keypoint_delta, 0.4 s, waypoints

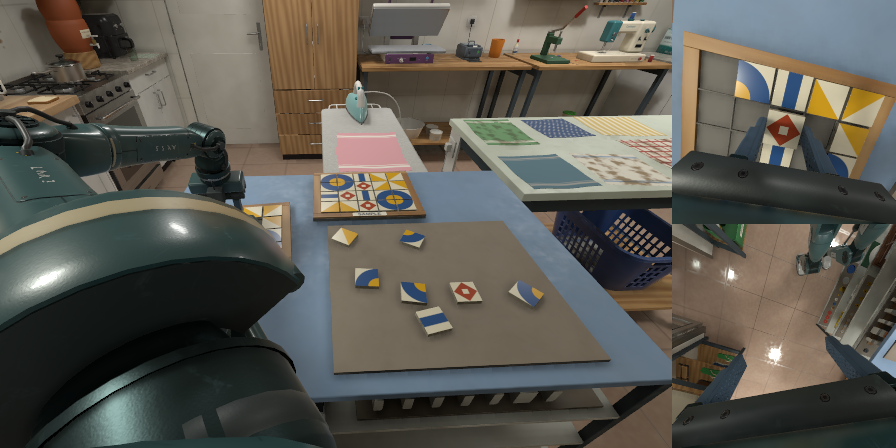R 437 166 -239, 0 100 0, -58 0 82, 110. L -266 450 606, -4 99 13, 99 2 14, 48. Base. Head 55 38. Camera 1407, 0 61 79, 100 0 0

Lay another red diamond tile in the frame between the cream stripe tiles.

R500500500 L500503500492500499509501500 B500500500 E500500
